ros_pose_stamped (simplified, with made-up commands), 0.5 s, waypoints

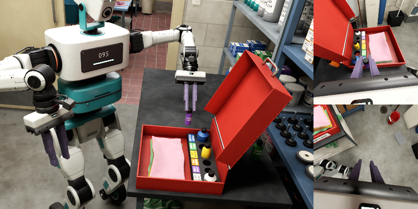R 434 -351 177, 17 3 -98, 21 -98 1, 32. L 460 229 159, 54 -46 -71, -65 -76 0, 21. Base. Camera 1078 -620 780, -60 62 -51, 68 73 9
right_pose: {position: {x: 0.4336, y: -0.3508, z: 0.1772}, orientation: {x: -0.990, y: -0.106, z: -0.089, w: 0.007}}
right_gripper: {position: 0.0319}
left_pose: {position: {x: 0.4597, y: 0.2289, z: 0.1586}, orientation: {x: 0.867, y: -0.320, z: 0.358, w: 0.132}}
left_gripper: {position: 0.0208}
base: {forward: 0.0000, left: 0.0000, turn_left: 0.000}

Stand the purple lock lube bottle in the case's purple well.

right_pose: {position: {x: 0.4338, y: -0.3510, z: 0.1769}, orientation: {x: -0.990, y: -0.106, z: -0.089, w: 0.007}}
left_pose: {position: {x: 0.5782, y: 0.1127, z: 0.1550}, orientation: {x: 0.922, y: -0.067, z: 0.380, w: 0.027}}
left_gripper: {position: 0.0152}
base: {forward: -0.0001, left: 0.0001, turn_left: 0.000}
